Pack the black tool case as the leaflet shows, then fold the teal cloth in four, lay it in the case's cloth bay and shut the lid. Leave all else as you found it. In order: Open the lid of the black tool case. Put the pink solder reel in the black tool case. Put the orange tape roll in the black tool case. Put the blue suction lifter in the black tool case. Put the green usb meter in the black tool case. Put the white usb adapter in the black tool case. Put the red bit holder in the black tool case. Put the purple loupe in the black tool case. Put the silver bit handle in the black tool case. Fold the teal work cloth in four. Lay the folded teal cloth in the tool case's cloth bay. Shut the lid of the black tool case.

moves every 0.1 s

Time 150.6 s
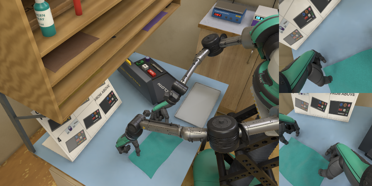C545 R526751438504579439417536542035t515512624i515582625m507543574r490541565l478539559e597689524 L492749401528592474583463458033t515487624i515421625m506457573r490460566l479461559e568666367

R500497500 L500497500i500490500l500500501
R500494500e497495502 L500495501m500499501
R500489500 L500490500
R500485499 L501486500500501500500i500504501e499488494
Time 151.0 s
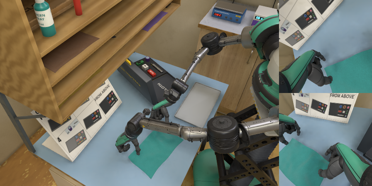C545 R526747438504579439417537542035t515512624i515581626m507543574r490541566l478539559e596687525 L492746401528592474583463457038t515488624i515412625m506456574r490460566l479461559e568665366

R498485497502495501500 L506484500501507501500i500506501
R496487495504489502500 L511486500501514503500
R495492492505484503500 L516493498502521504500
R493497491505480504500 L521500497503526504500i500501500
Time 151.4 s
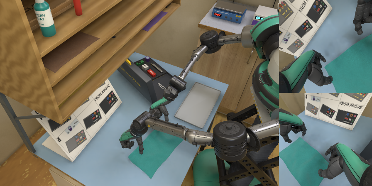C545 R524743436512583445409531528035t515512624i515581626m507543574r490541566l478539559e593684524 L497742401516594470571468438035t515488624i515418626m506456574r490460566l479461559e569660356

R492501491506478504500 L523502497503529504500
R491501491506477505500 L523503496504530504500
R492501491506476506500 L523502496505530504500e514502472
R493500490506476506500 L523501495505529504500
